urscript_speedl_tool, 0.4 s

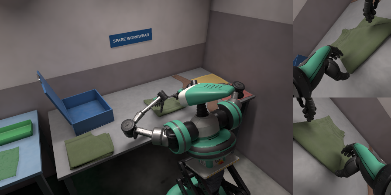R 253 924 1350, -1 100 5, -64 -4 77, 66, tips 14 6 125, 21 87 126, 4 87 126, -12 88 122, -28 90 109. L 68 926 1250, -5 100 4, 20 4 -98, 66, tips 14 -6 124, 21 -87 125, 4 -87 125, -12 -88 122, -27 -86 110. Base. Camera 1003, -2 55 84, 100 4 0

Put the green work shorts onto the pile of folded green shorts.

speedl(in_tool([0.001, -0.024, 0.008, 0.00, -0.01, 0.00]), a=5) # right
rq_move(79) # right
set_thumb([0.000, 0.000, 0.000]) # right
set_index([0.000, 0.000, 0.000]) # right
set_middle([0.000, 0.000, 0.000]) # right
set_ring([0.000, 0.000, 0.000]) # right
set_little([0.000, 0.000, 0.000]) # right
speedl(in_tool([0.010, 0.022, 0.007, 0.00, 0.00, 0.00]), a=5) # left
rq_move(81) # left
set_thumb([0.000, 0.000, 0.000]) # left
set_index([0.000, 0.000, 0.000]) # left
set_middle([0.000, 0.000, 0.000]) # left
set_ring([0.000, 0.000, 0.000]) # left
set_little([0.000, 0.000, 0.000]) # left
set_base([0.000, 0.000, 0.000])
